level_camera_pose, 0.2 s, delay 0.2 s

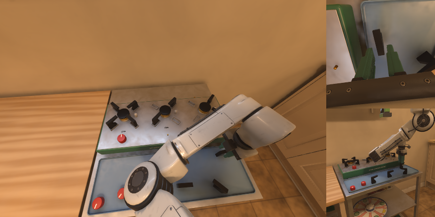R 261 472 125, 0 100 0, 23 0 -97, 27. Base. Head 10 54. Camera 1328, 0 81 59, 100 0 0
R565618281500600500523500403027 B500500500 E500500

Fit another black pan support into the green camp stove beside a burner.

R565625281
